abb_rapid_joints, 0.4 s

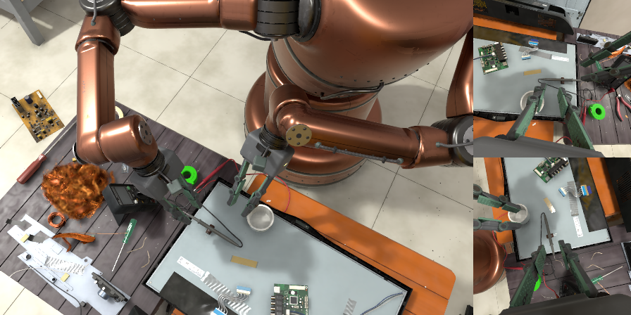R joints -34 63 52 113 -83 74 -53, 420 -521 122, 27 26 -93, 70 -71 0, 34. L joints 99 -9 -65 87 -142 84 52, 439 -399 130, 33 -47 -82, -82 -57 0, 30. Torso joints 41. Camera 766 -481 1020, -44 10 -89, 26 97 -2
T_ROB_R: MoveAbsJ [-34.2,63.0,51.6,113.5,-82.5,74.0,-53.5], vmax, fine, tool0;
T_ROB_R: g_MoveTo 34.3;
T_ROB_L: MoveAbsJ [98.8,-8.5,-64.8,86.5,-142.1,83.7,51.8], vmax, fine, tool0;
T_ROB_L: g_MoveTo 30.2;
Set_torso [40.5];

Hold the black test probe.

T_ROB_R: MoveAbsJ [-32.7,62.6,47.1,112.9,-84.7,71.4,-54.0], vmax, fine, tool0;
T_ROB_L: MoveAbsJ [98.7,-8.5,-64.9,86.5,-142.1,83.6,51.8], vmax, fine, tool0;
